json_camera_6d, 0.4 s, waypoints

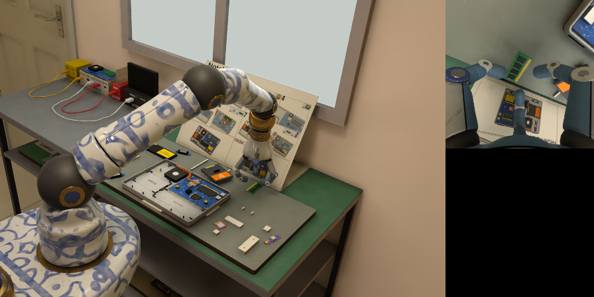R 96 95 1372, -7 86 50, -78 -36 51, 44, tips 0 -31 133, 26 15 133, -26 15 133. Base. Camera 812, 7 -86 -50
{"arm": {"position": [0.096, 0.095, 1.372], "rotation": [-0.623, 0.354, -0.698, -0.779, -0.361, 0.512], "gripper": 0.044, "thumb": [0.000, -0.031, 0.133], "index": [0.026, 0.015, 0.133], "middle": [-0.026, 0.015, 0.133]}, "base": [0.000, 0.000, 0.000]}

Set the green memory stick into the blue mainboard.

{"arm": {"position": [0.089, 0.122, 1.391], "rotation": [-0.601, 0.367, -0.710, -0.797, -0.344, 0.497], "gripper": 0.045, "thumb": [0.000, -0.031, 0.133], "index": [0.026, 0.015, 0.133], "middle": [-0.027, 0.015, 0.133]}, "base": [0.000, 0.000, 0.000]}
